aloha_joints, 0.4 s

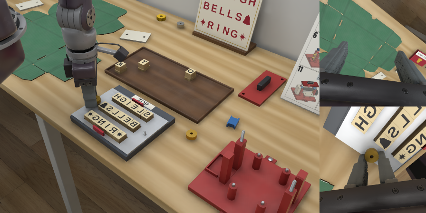R joints 1 47 45 101 1 -12 -117, 307 -194 835, -1 0 -100, -91 -42 1, 24. L joints 1 20 36 87 0 37 -1, 459 199 1052, 0 0 -100, 0 100 0, 94. Torso joints 838. Base. Camera -277 -563 1396, 71 23 -66, 30 -95 -1
[0.025, 0.353, 0.620, 1.518, -0.001, 0.651, -0.024, 1.00, 0.017, 0.816, 0.782, 1.767, 0.015, -0.217, -2.038, 0.26, 0.838, 0.000, 0.000, 0.000]

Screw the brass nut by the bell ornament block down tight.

[0.025, 0.352, 0.620, 1.519, -0.001, 0.651, -0.024, 1.00, 0.017, 0.817, 0.776, 1.746, 0.020, -0.192, -1.234, 0.17, 0.838, 0.000, 0.000, 0.000]
